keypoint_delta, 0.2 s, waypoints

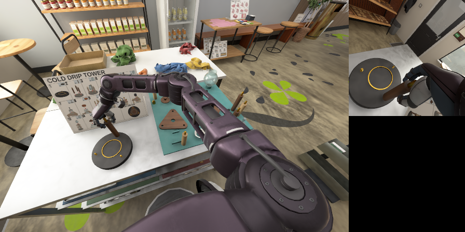R -304 440 305, 1 100 0, -85 1 -53, 31, tips 12 18 104, 20 61 105, 5 61 105, -8 34 53, -18 33 48. Base. Head -28 52. Camera 1396, 0 78 62, 100 0 0

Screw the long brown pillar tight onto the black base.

R500499498476500504520499498t501506500i500493500m500493500r500500501l500500502 B500500500
